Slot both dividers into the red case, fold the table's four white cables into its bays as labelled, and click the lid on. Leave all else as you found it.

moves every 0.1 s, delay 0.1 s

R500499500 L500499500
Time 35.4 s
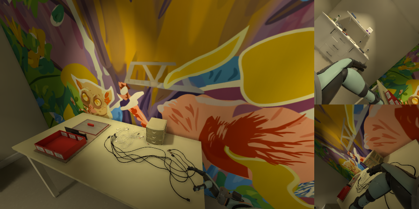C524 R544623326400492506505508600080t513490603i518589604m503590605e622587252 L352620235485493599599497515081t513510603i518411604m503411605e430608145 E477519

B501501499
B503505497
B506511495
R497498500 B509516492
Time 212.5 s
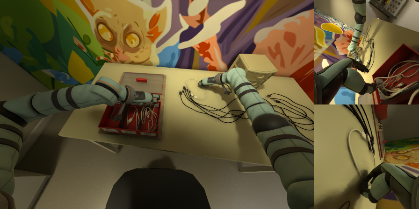C556 R573627379507585552401500513000t514534590i516544591m506537560e591579283 L486595319507594533402514483047t517479605i517427605m504414605e390561284 E502544

R501503498m500500497 L501492502498499499500t495520500i500495500m500508500
L502487505495497497500t496524500i500489501m500499500
R501499498m500500497 L504483508492494494500t499521498i500485499m500488500
R500493497500500501500 L506481512489492492500t500519495i500484496m500484497
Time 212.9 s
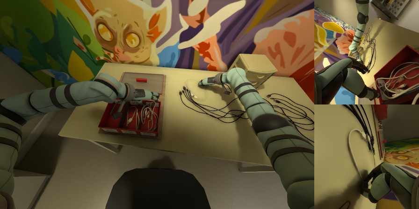C556 R573627379507585552401500513000t514534590i516544591m506537557e591579283 L486593320509595530403515480064t513498605i517421606m504421606e390559285 E502544

R498482496498502504500m500500498 L507481514486490490500t500517492i500487493m500486494
R495471494497503507500t503514491i503487492m500500498 L506482516484488488500t500515492i500486492m500486492
R492461492495505511500t502511493i502490494m500500498 L506483516483488487500t499509494i500492494
R490453490493507514500t503513492i503488492 L506484517483488487500t500504497i500493495
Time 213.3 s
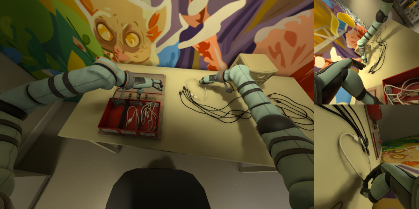C556 R572621377503587550401495516000t514534591i516544592m506537555e594578281 L489585326520597512410523462081t513519599i517405602m504403601e391556287 E502544

R487449489492508517500t503515490i503486490m500501499 L506484517483487487500i500496496
R486447488491508518500t503517489i503485489 L506485517483487488500
R486447487491508518500t503519487i504484487e514485497 L506485517484488488500
R484448486492508518500 L507485517484488487500
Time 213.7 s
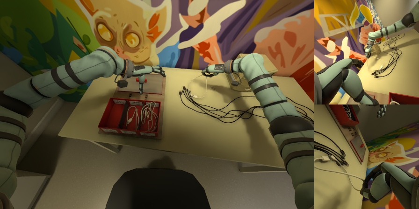C556 R567600372488591540408475529000t514534591i516543592m506538553e601574279 L493578333538592491425525439081t513523596i517398596m503397597e394556289 E502544

R481450482492507517500 L507485516484487487500
R479453479493507516500 L506485516483487487500
R476456476493506515500i504483487 L506485516483488488500
R473458473494505514500 L506485515484488488500
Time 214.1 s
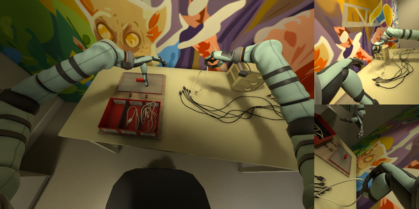C556 R558578365470590532420458544000t514534591i516544592m506538553e608568275 L496572341558578478443520420081t513523596i517397596m503397597e397556291 E502544

R472459472494505513500 L509487513486489489500
R472459472494505512500 L513489510488490490500
R474461473494505512500 L519492506491493493500
R476464475495505511500 L524494502495495496500
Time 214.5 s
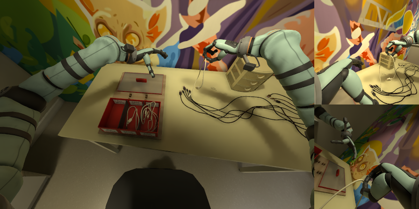C556 R546561353456586527433449554000t515534591i516544592m506538553e614563271 L501566347574562473459508409081t513523596i517397596m503397597e401556294 E502544

R480470479496504509500 L528496499498497498500
R484477484497502507500 L531498497
R491487491498501505500 L531499496
L528498496
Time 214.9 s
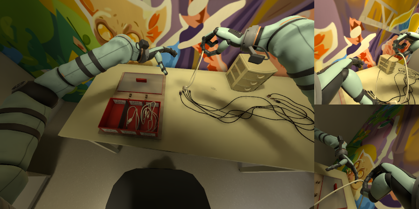C556 R537548344447581524444445562000t515534591i516544592m506538553e617557270 L514564347577557473463505407081t513523596i517397596m503397597e410556298 E502544

Rt503517488i504484488 L523498496
Rt502513491i503488491m500500499 L517498497
Rt501510494i502491494 L508499498
R498498498 L502499498
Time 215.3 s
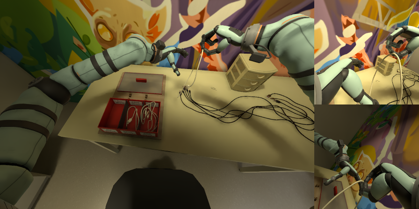C556 R536547343445580524446444563000t515534591i516544592m506538552e616557269 L525564346577557473464505407081t513523596i517397596m503397597e418555301 E502544

hold
L499498498
hold
hold
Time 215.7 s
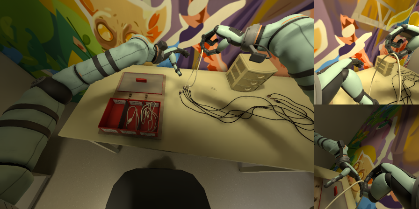C556 R536547343445580524445444562000t515534591i516544592m506538552e617557269 L525564346577557473464505407081t513523596i517397596m503397597e419555301 E502544

Rm500500501
hold
hold
hold
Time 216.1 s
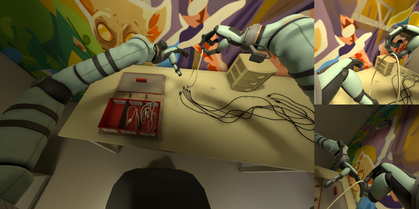C556 R536547343445580524445444562000t515534591i516544592m506538553e617557269 L525564346577557473464505407081t513523596i517397596m503397597e418555301 E502544

hold
hold
hold
hold
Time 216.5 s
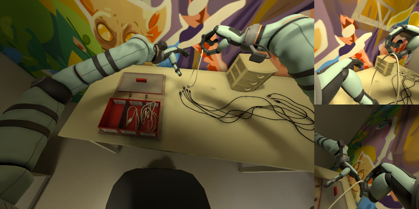C556 R536547343445580524445444562000t515534591i516544592m506538553e617557269 L525564346577557473464505407081t513523596i517397596m503397597e418555301 E502544

hold
hold
hold
hold
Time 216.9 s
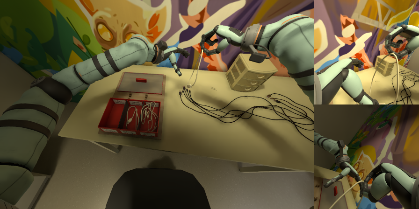C556 R536547343445580524445444562000t515534591i516544592m506538553e617557269 L525564346577557473464505407081t513523596i517397596m503397597e418555301 E502544

hold
hold
hold
hold
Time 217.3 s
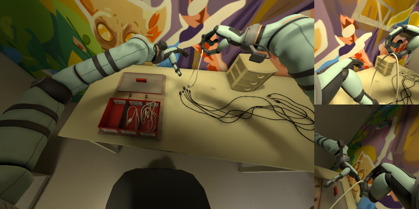C556 R536547343445580524445444562000t515534591i516544592m506538553e617557269 L525564346577557473464505407081t513523596i517397596m503397597e418555301 E502544

hold
L505503496t500496503i500506504m500506504
L513507494t500495503
L519511492i500506504
L523514490m500503502
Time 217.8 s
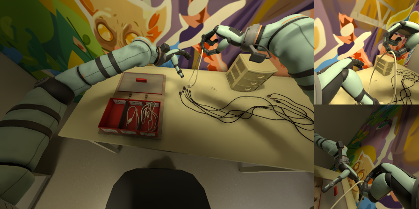C556 R536547343445580524445444562000t515534591i516544592m506538553e617557270 L528566345577557473464505407081t513521598i517401599m504401600e421556302 E502544

L524515489m500502501
L523514490t500499501
L519512491i500503501m500502500
L514509493t500493503i500507503m500504501
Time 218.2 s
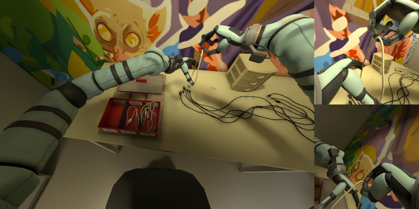C556 R536547343445580524445444562000t515534592i516544592m506538553e616557269 L540574341577557473463505407081t513518599i517404601m504404602e430562302 E502544

L507504495t500499500i501501500m500499500
Li501498499m500499500
hold
L499498499
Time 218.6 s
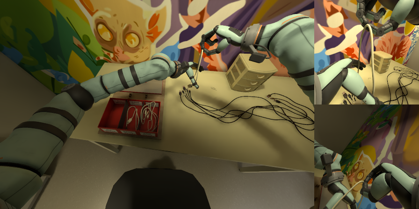C556 R536547343445580524446444562000t515534592i516544592m506538553e616557270 L543576340577557473464505407081t513515600i518407601m504405602e432563302 E502544

Li500499500
hold
hold
hold
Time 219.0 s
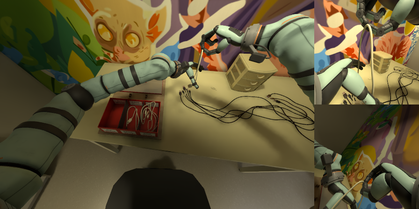C556 R536547343445580524445444562000t515534592i516544592m506538553e616557270 L543576340577557473464505407081t513516600i518405601m504405602e432563302 E502544

hold
hold
hold
Lt499499501i500514504m500514503
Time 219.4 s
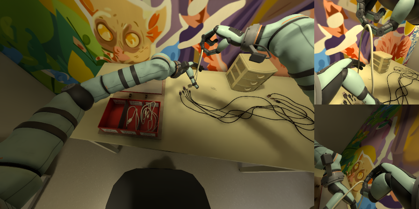C556 R536547343445580524445444562000t515534592i516544592m506538553e616557270 L543576340577557473464505407081t513516600i518405601m504405602e432563302 E502544

Lt500491504i500516505m500516502
Lt501491504i501516504m499514503
Lt502486504i502515502m499511502
Lt503477504i501515501m499510502
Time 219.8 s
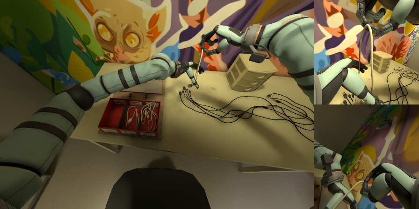C556 R536547343445580524446444562000t515534592i516544592m506538553e616557270 L543576340577557473464505407079t513511603i518419605m503419604e432563302 E502544

Lt503474504i500514501m500511502
Lt503473501i500512500m500512501
Lt503473498i499512500m500512500
Li499512499m500513499
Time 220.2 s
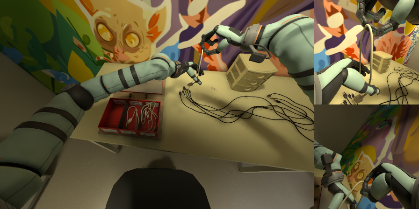C556 R536547343445580524446444562000t515534592i516544592m506538553e616557270 L543576340577557473464505407038t516485607i519437607m503432607e432563302 E502544

Lt501488497i499512498m501513498
Li499512497m501512497
Li499511497m501512497
Lm500510497
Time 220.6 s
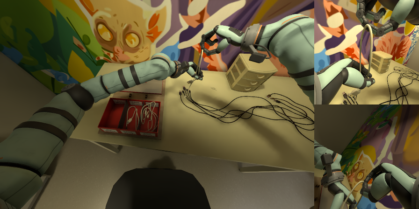C556 R536547343445580524446444562000t515534592i516544592m506538553e616557270 L543576340577557473464505407001t518465604i518453604m503449605e432563302 E502544

hold
hold
hold
hold
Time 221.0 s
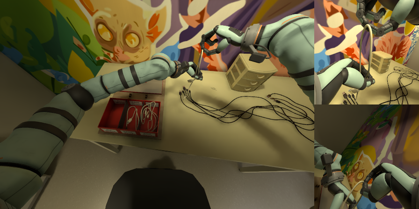C556 R536547343445580524446444562000t515534592i516544592m506538553e616557270 L543576340577557473464505407000t518466604i518456604m503457602e432563302 E502544

hold
hold
hold
R499501499499500501500 L488494500501500502500
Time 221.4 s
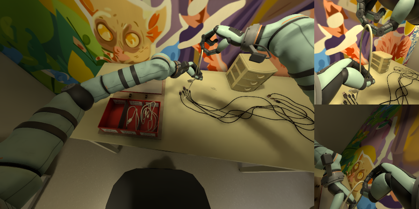C556 R536547343445580524446444562000t515534592i516544592m506538553e616557270 L543576340577557473464505407000t518466604i518456604m503457602e432563302 E502544

R499505499497500502500 L476490502503500505500
R499508499496500503500 L466487504505499508500
R499511499495500504500 L460485505505499510500
R499514498495500504500 L461484504505500511500
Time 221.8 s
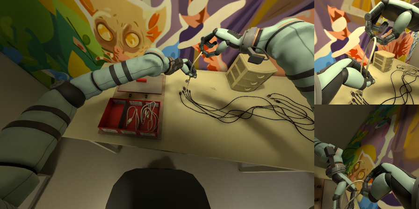C556 R536550343443579521447445565000t515534592i516544592m506538553e616559269 L534573341573564476464507407000t518466604i518456604m503457602e425559302 E502544

R499519498496500504500 L466484503506500511500
R499526499 L476486502506500510500
R499533499499500501500 L487488501506501510500
R500538499 L493489500506501510500
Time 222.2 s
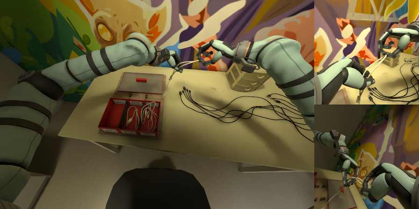C556 R536559343438577516450446568000t515534592i516544592m506538553e616565267 L519568343563576483464509407000t518466604i518456604m503457602e415549301 E502544

R500538499 L495489499506501510500
R499532499 L496491498506501509500
R499524499 L496492498504500506500
R500513498t502512493i503489493 L497494499502500503500
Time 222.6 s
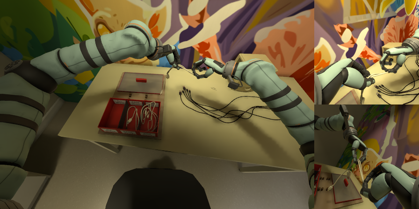C556 R536575343438577516450446568000t514534592i516544592m506538553e614575263 L517564344550586489461512409000t518466604i518456604m503457602e416542302 E502544

Rt502513491i503487491 L498496499501500501500
R500499499t502515490i503486490
Rt503517488i504484488
Rt503518487i504483487
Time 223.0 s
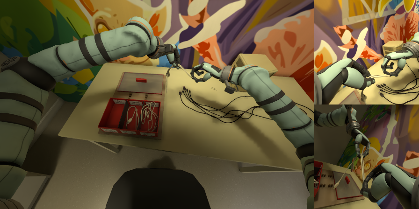C556 R536579343438577516450446568000t514534592i516544592m506538553e613577262 L516564344548588491460512409000t518466604i518455604m503457602e416541303 E502544

Rt503519486i504482486
hold
hold
hold
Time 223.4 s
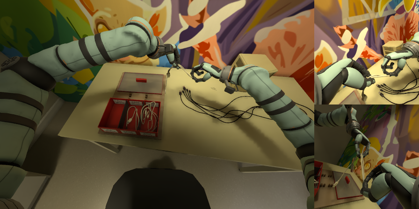C556 R536579343438577516450446568000t514535592i516544592m506538553e613577262 L516564344548588491460512409000t518466604i518455604m503457602e416540302 E502544

hold
hold
hold
hold
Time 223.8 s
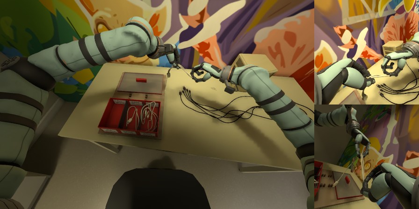C556 R536579343438577516450446568000t514535592i516544592m506538553e613577262 L516564344548588491460512409000t518466604i518455604m503457602e416540302 E502544

Rt502515491i503485490
Rt489483508i501500503
Ri502512506
Rt489482507i502513506
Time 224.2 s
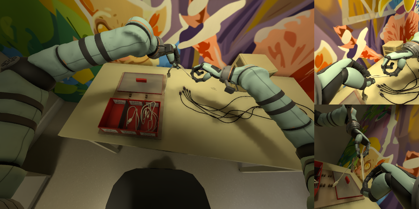C556 R536579343438577516450446568000t514534593i516544594m506538553e613577262 L516564344548588491460512409000t518466604i518455604m503457602e416540302 E502544

Rt494489504i501514506
Rt497494502i500508503
Rt498496502i500506503
Rt499496501i500505502
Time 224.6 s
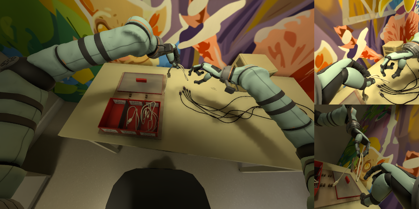C556 R536579343438577516450446568020t502516601i518559601m506538553e613577262 L516563344548587491461512409000t518466604i518455604m503457602e416540302 E502544

Rt499496501i500504502
Ri500504502
Ri500504502
Ri500504502
R500498499t507492501i496510497m499499510 L498499499
